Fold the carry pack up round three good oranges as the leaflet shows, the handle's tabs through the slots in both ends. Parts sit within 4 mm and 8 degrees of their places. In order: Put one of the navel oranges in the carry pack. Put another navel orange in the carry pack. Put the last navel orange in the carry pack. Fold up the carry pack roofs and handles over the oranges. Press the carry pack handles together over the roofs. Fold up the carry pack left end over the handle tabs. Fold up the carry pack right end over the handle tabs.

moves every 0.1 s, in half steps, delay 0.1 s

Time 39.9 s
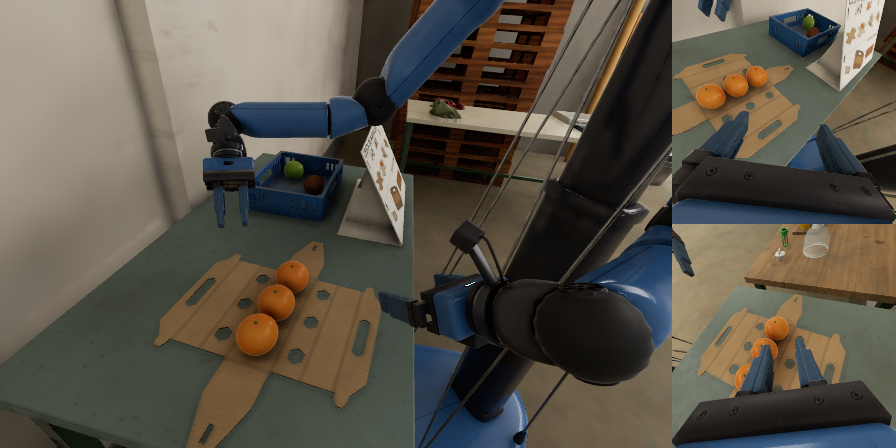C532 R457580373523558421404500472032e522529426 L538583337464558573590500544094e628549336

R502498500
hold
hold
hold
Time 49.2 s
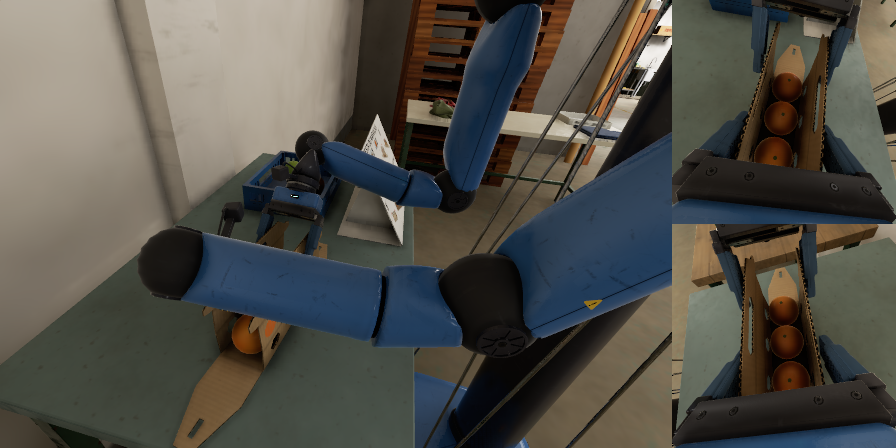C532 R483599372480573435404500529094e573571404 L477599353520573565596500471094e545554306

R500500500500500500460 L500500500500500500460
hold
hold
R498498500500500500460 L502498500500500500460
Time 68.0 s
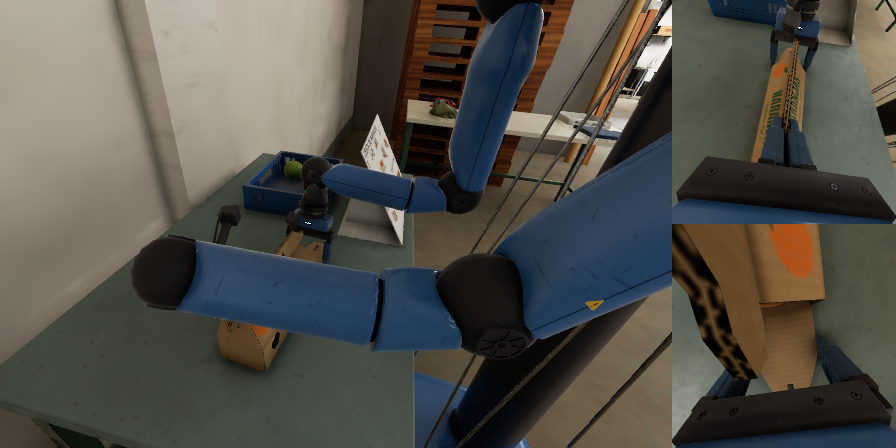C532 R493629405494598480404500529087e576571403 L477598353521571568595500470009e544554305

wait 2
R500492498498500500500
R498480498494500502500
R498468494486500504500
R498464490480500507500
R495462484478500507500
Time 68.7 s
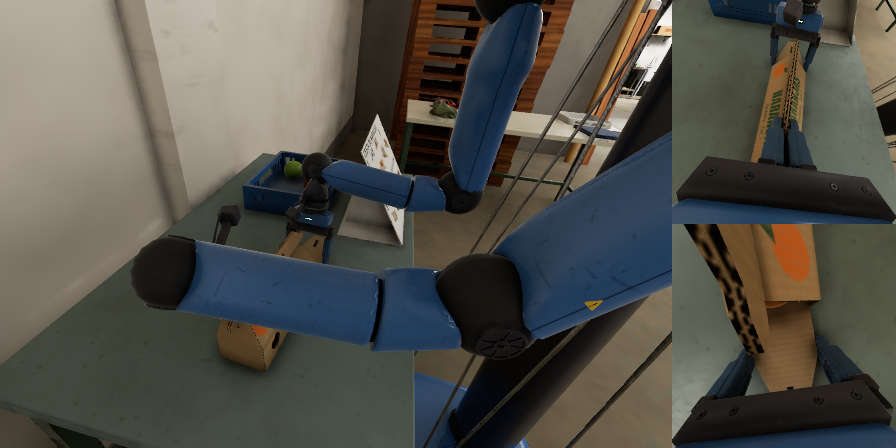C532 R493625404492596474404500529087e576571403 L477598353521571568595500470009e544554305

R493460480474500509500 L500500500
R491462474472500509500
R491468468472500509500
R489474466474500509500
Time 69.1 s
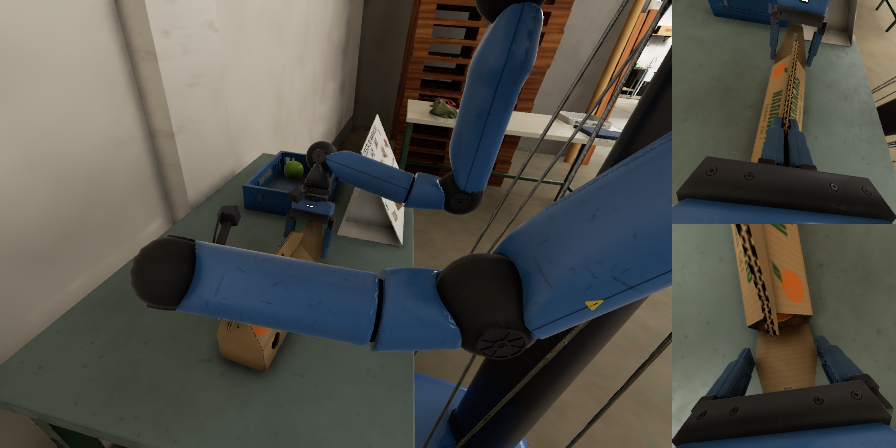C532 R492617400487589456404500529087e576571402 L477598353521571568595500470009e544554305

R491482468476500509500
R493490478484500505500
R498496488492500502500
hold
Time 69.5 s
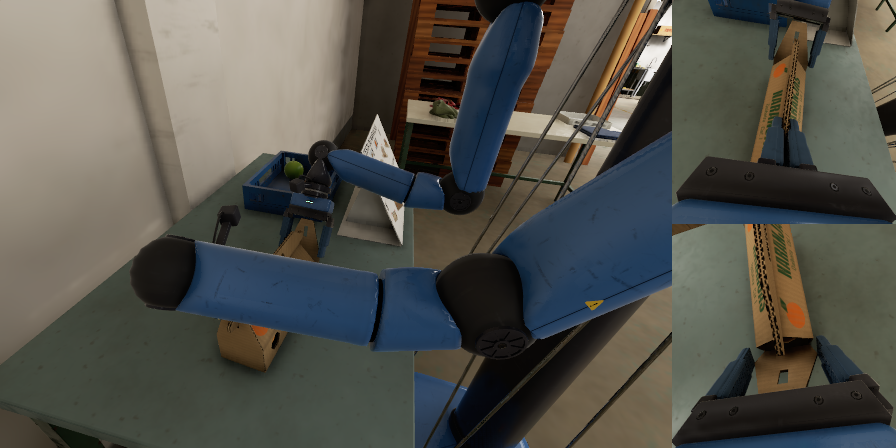C532 R490613394483581444404500529087e576571402 L477598353521571568595500470009e544554305

hold
R500502500
hold
R500502498
R498500496498500500500
R498500490496500500500 L502500500
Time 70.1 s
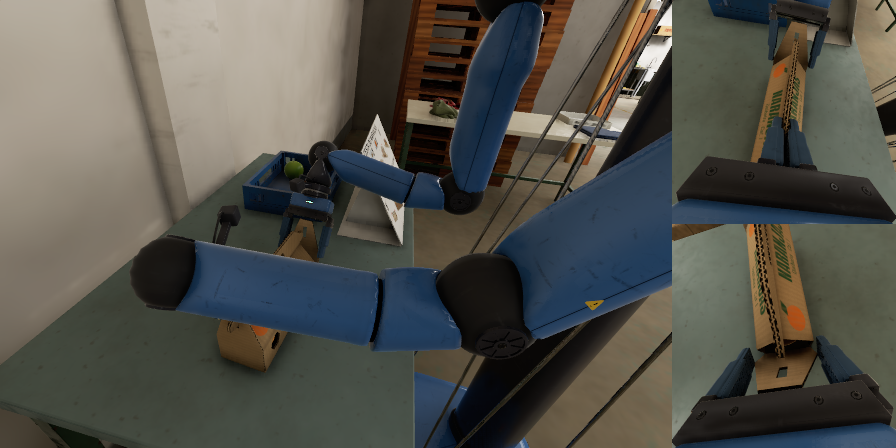C532 R490613394483581443404500529087e576571402 L477598353521571568595500470009e544554305

R496500486494500502500
R495500484494500502500
R495500484494500502500 L502500502
R495502484494500502500
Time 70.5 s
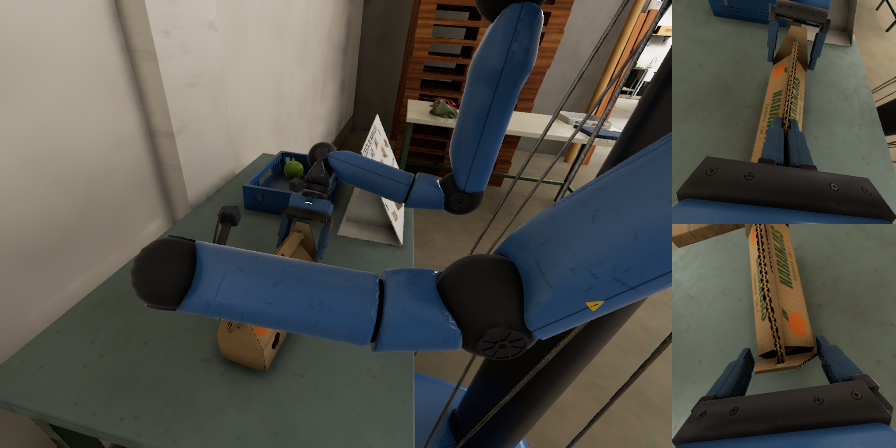C532 R489612391481578440404500529087e576571402 L477598353521571568595500470009e544554305

R496502486 L502502504
R498502490496500500500 L502504506
R498502490 L502506506
hold
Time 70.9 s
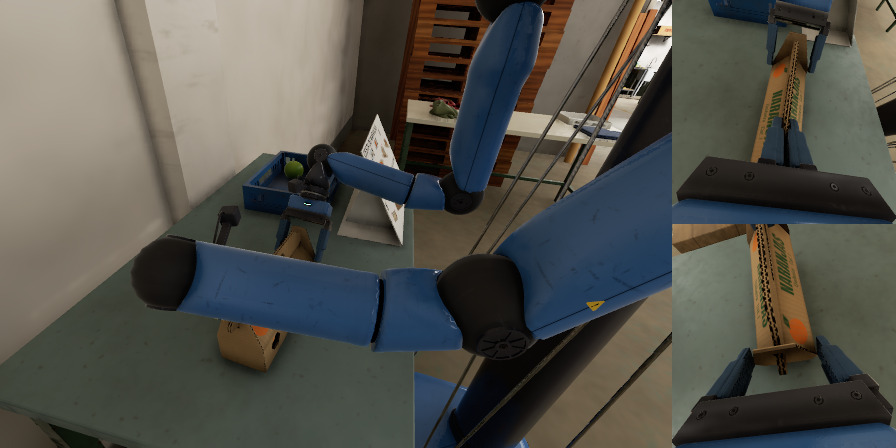C532 R489612390481577439404500529087e576571402 L477598353521571568595500470009e544554305

R498502492 L502506504
R500502494498500500500 L502502502
R500502496
hold
hold
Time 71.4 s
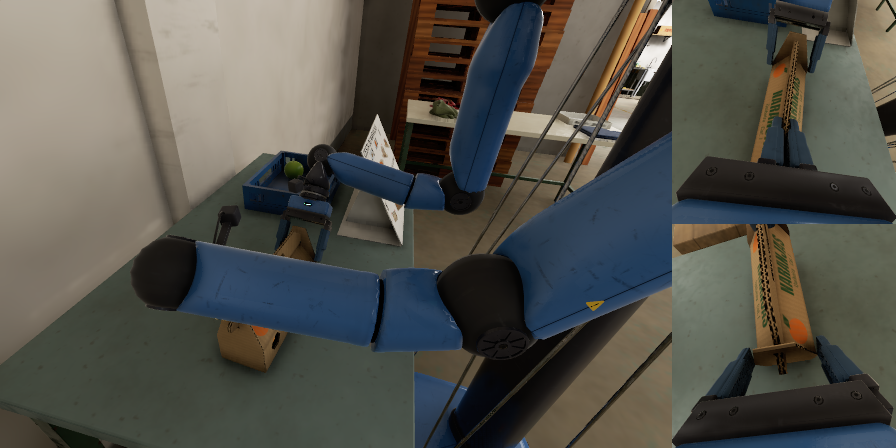C532 R489612390481577439404500529087e576571402 L477598353521571568595500470009e544554305

R500502496500500500510 L500502502500500500515
hold
hold
hold
hold
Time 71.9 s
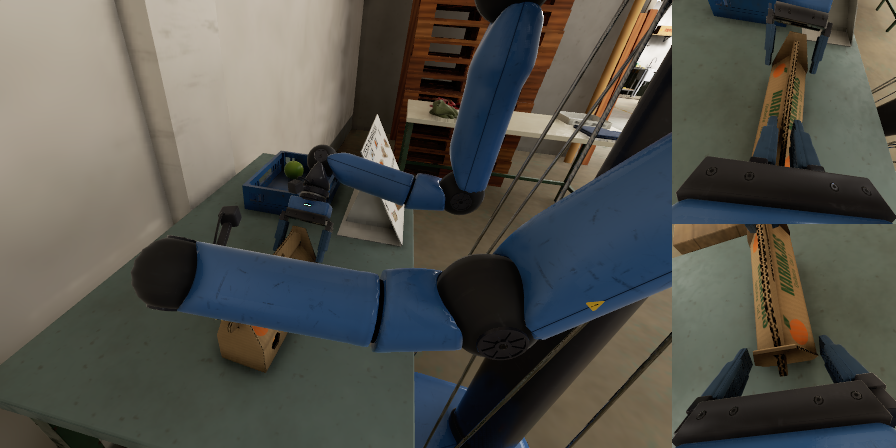C532 R489613389481577439404500529094e576571402 L477599353521571568595500470024e544554305

R500500500
R500486500 L498490490500500500540
R500462500 L493474474500500500540
R500440500 L492462454502496500540
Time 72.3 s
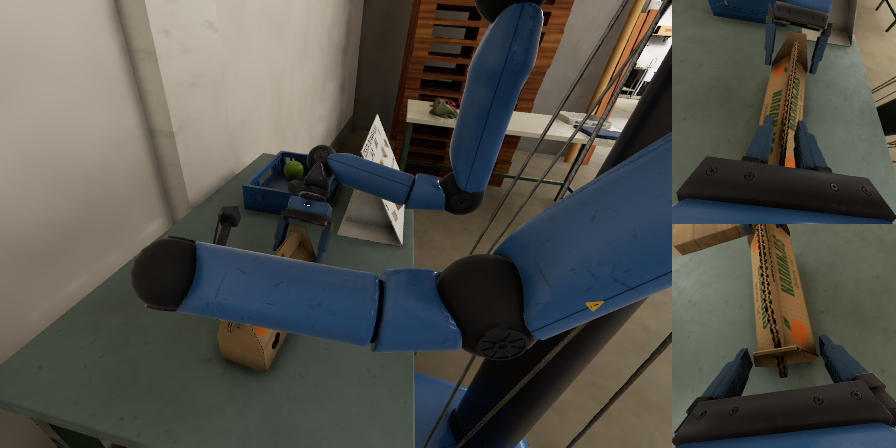C532 R489610389481577438404500529094e576571402 L476597351521571568595500470046e544554304

R500422500498502500500 L494456434506490498540
R498412498496510502500 L499460418512484498527
R496410496494522502500 L505468410516478497500
R494416496492528502500 L511476410516474495500
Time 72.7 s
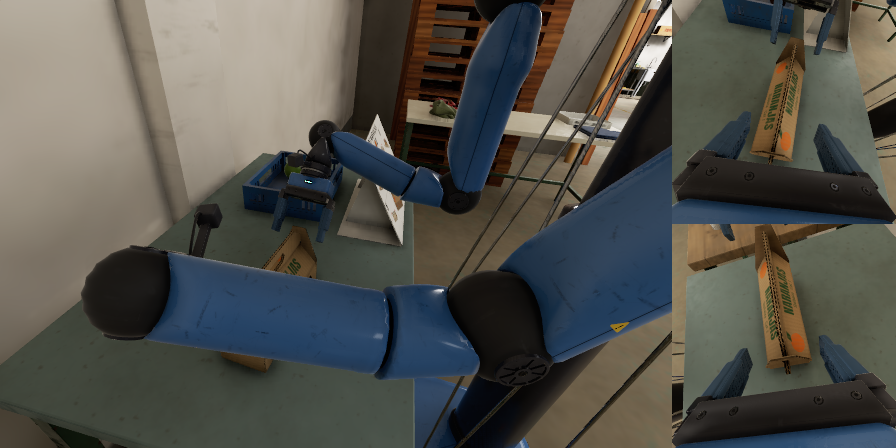C532 R488591389475575439407500538094e576571402 L476588333513565575598501482094e548556295

R494426496490530504500 L509478416516476497500
R496448498492522504500 L506484438514482498500
R496474500494512502500 L503492466508490498500
R496492500 L502496488
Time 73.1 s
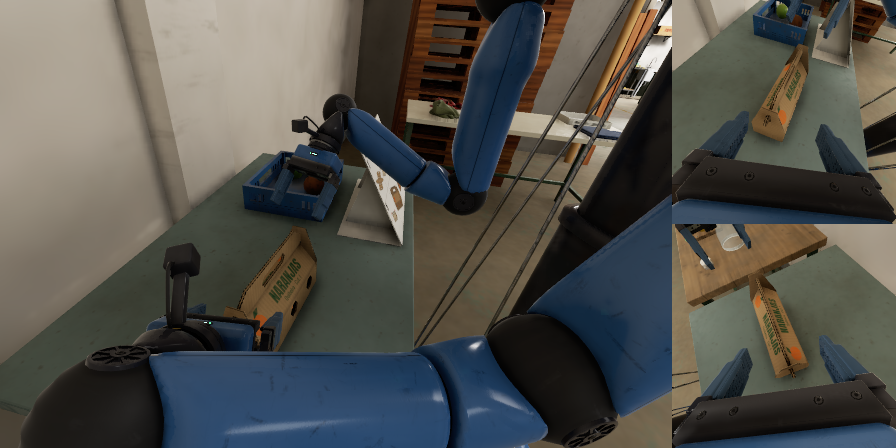C532 R487579388463571440415500552094e578571402 L477584319503557582600500496094e553559289

R498498500500502500500
hold
hold
L500500500
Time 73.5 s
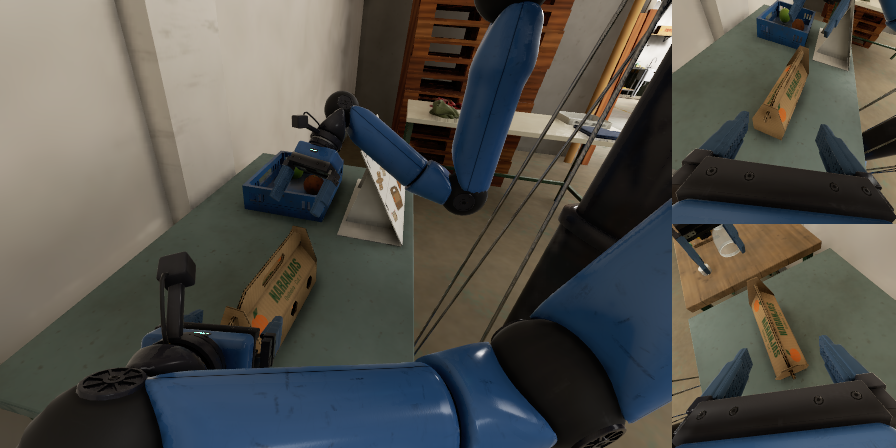C532 R487579388463571440415500553094e578571402 L477584319503557582600500496094e553559289

hold
hold
hold
hold
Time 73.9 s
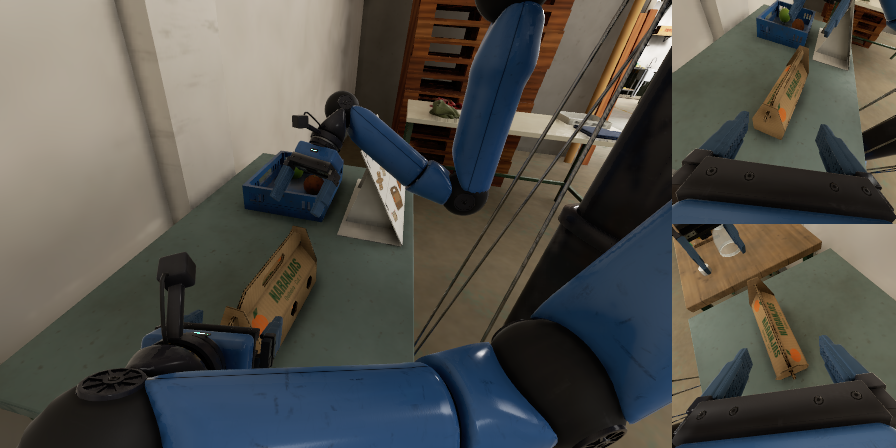C532 R487579388463571440415500553094e578571402 L477584319503557582600500496094e553559289

hold
hold
hold
hold
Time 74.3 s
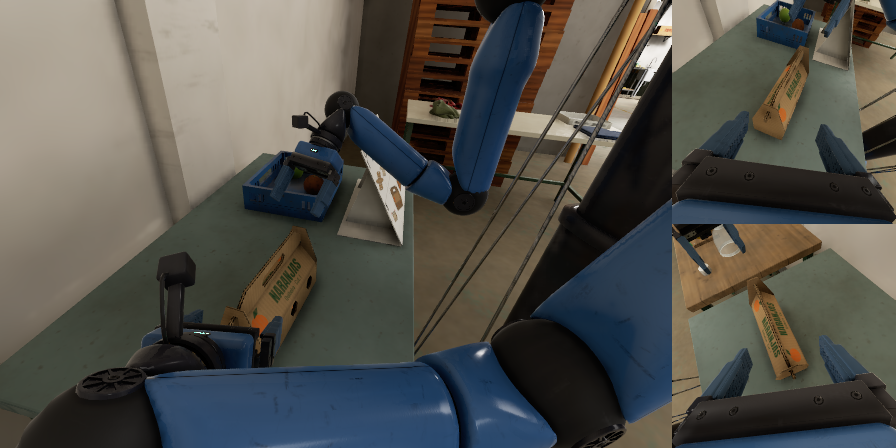C532 R487579388463571440415500553094e578571402 L477584319503557582600500496094e553559289

hold
hold
hold
hold
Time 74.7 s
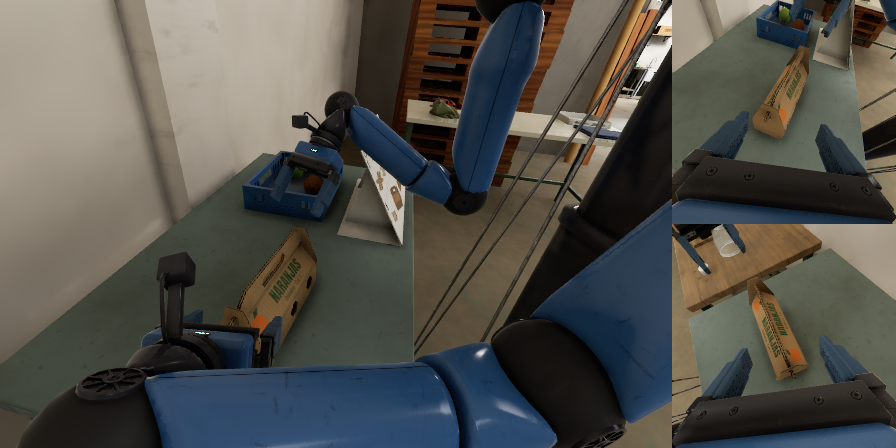C532 R487579388463571440415500553094e578571402 L477584319503557582600500496094e553559289

done
